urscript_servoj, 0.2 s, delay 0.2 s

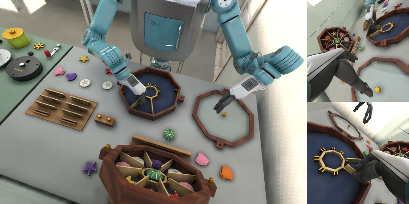R joints 55 18 -45 97 57 -75 -14, 514 -10 42, 1 7 -100, 40 91 7, 0, tips 15 41 124, 21 55 125, 4 55 125. L joints 37 40 10 108 69 -105 -26, 480 354 132, 0 0 -100, -71 71 0, 96, tips 15 12 123, 21 -106 124, 4 -106 125. Torso joints 248. Base. Camera 886 115 629, -54 -8 -84, -26 96 7
servoj([0.9538, 0.3172, -0.7855, 1.6941, 0.9986, -1.3094, -0.2473]) # right
rq_move(255) # right
set_thumb([0.015, 0.041, 0.124]) # right
set_index([0.021, 0.055, 0.125]) # right
set_middle([0.004, 0.055, 0.125]) # right
servoj([0.6502, 0.7057, 0.1766, 1.8888, 1.2000, -1.8383, -0.4570]) # left
rq_move(0) # left
set_thumb([0.015, 0.012, 0.123]) # left
set_index([0.021, -0.106, 0.124]) # left
set_middle([0.004, -0.106, 0.125]) # left
set_torso([0.248])
set_base([0.000, 0.000, 0.0000])

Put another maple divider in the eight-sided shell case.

servoj([0.9348, 0.3178, -0.7930, 1.6797, 0.9882, -1.2847, -0.2645]) # right
set_thumb([0.017, 0.058, 0.118]) # right
set_index([0.020, 0.044, 0.121]) # right
set_middle([0.004, 0.050, 0.123]) # right
set_base([0.000, 0.000, -0.0001])
